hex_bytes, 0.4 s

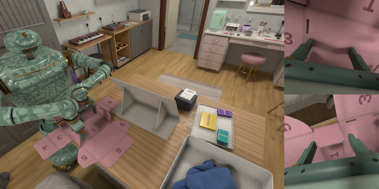R -364 674 508, -7 100 6, -77 -9 63, 83. L -363 712 673, 0 100 0, -61 0 -79, 93. Base. Camera 727, -1 62 78, 100 2 0

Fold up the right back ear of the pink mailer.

99F84283C8157FA7FD004800800800800800800247800800800
